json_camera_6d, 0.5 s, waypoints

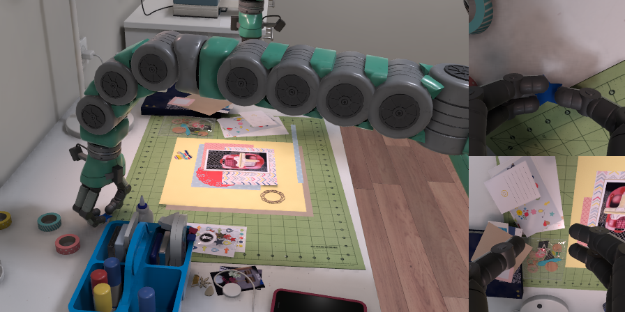R 32 -215 1316, -4 85 52, 5 52 -85, 45, tips 0 -31 146, 12 30 146, -12 31 147. L -257 120 1036, -14 86 50, 57 -34 75, 9, tips 0 16 129, 12 -7 130, -12 -14 131. Camera 1377, 4 -87 -49
{"right": {"position": [0.032, -0.215, 1.316], "rotation": [0.998, 0.010, 0.065, 0.050, 0.521, -0.852], "gripper": 0.045, "thumb": [0.000, -0.031, 0.146], "index": [0.012, 0.030, 0.146], "middle": [-0.012, 0.031, 0.147]}, "left": {"position": [-0.257, 0.120, 1.036], "rotation": [-0.809, -0.389, 0.441, 0.571, -0.341, 0.747], "gripper": 0.009, "thumb": [0.000, 0.016, 0.129], "index": [0.012, -0.007, 0.130], "middle": [-0.012, -0.014, 0.131]}}

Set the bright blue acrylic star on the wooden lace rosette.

{"right": {"position": [0.032, -0.215, 1.316], "rotation": [0.998, 0.010, 0.065, 0.050, 0.521, -0.852], "gripper": 0.045, "thumb": [0.000, -0.032, 0.145], "index": [0.012, 0.031, 0.146], "middle": [-0.012, 0.030, 0.147]}, "left": {"position": [-0.211, 0.121, 1.043], "rotation": [-0.810, -0.387, 0.440, 0.570, -0.344, 0.746], "gripper": 0.005, "thumb": [0.000, 0.014, 0.128], "index": [0.012, -0.007, 0.130], "middle": [-0.012, -0.011, 0.129]}}
